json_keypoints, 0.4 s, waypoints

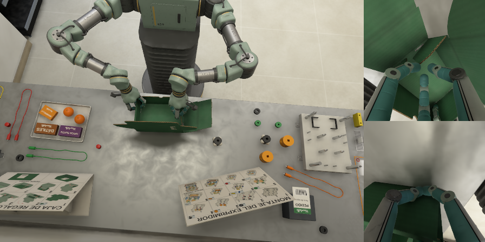R 493 -138 21, 20 24 -95, -87 48 -7, 5, tips 0 -9 144, 5 -1 146, -14 9 144. L 546 80 99, 34 0 -94, 94 -6 33, 16, tips 0 16 147, 15 -8 147, -13 -8 147. Base. Camera 912 102 1149, -30 0 -95, -7 100 2
{"right": {"points": [468.2, -166.8, 134.8, 503.3, -144.0, 21.6, 481.8, -132.2, 20.0], "thumb": [0.0, -9.2, 144.4], "index": [5.0, -0.8, 145.5], "middle": [-14.0, 8.9, 144.1]}, "left": {"points": [506.0, 79.9, 212.2, 563.3, 78.9, 105.3, 529.3, 81.1, 93.1], "thumb": [0.0, 15.8, 146.9], "index": [14.8, -8.1, 147.4], "middle": [-13.3, -8.1, 147.0]}, "base": [0.0, 0.0, 0.000]}

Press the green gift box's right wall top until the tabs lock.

{"right": {"points": [468.6, -167.4, 133.7, 501.6, -143.2, 20.4, 483.7, -133.4, 19.1], "thumb": [0.0, 3.3, 137.9], "index": [-16.9, -9.9, 130.5], "middle": [0.0, 0.4, 135.6]}, "left": {"points": [525.4, 17.8, 239.7, 563.5, 15.0, 125.5, 544.4, 11.3, 121.0], "thumb": [0.0, 7.2, 146.9], "index": [6.8, -3.8, 147.0], "middle": [-5.8, -3.6, 147.1]}, "base": [0.1, 0.0, 0.000]}
